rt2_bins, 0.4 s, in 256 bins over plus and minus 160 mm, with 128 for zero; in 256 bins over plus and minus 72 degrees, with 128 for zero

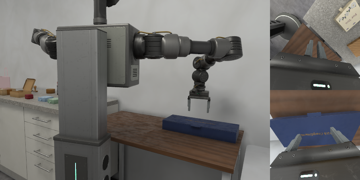R 427 -479 157, 5 0 -100, 12 99 0, 100. L 411 369 253, 0 0 -100, 96 26 0, 15. Base. Camera -836 -440 420, 95 28 -12, 28 -96 2

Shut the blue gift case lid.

0 135 126 132 129 131 129 23 128 128 128 128 128 128 221 128 128 128
